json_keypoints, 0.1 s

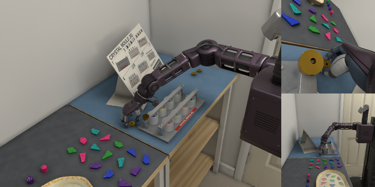R 546 144 13, 0 0 -100, 51 86 0, 21, tips 13 22 104, 20 55 106, 5 56 105, -9 34 53, -17 33 48. Base. Camera -94 720 759, 58 -58 -57, -73 -68 -6
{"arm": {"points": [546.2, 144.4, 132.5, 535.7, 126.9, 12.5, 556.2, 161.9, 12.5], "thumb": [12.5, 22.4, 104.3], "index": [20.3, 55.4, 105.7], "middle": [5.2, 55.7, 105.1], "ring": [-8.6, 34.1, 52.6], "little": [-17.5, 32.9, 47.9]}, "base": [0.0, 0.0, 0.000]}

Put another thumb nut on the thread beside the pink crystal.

{"arm": {"points": [546.3, 144.5, 132.0, 539.5, 133.3, 12.1, 552.5, 155.4, 12.0], "thumb": [13.6, 30.4, 102.3], "index": [19.1, 48.2, 104.1], "middle": [5.2, 50.8, 103.1], "ring": [-8.7, 34.2, 51.4], "little": [-16.7, 32.9, 46.7]}}
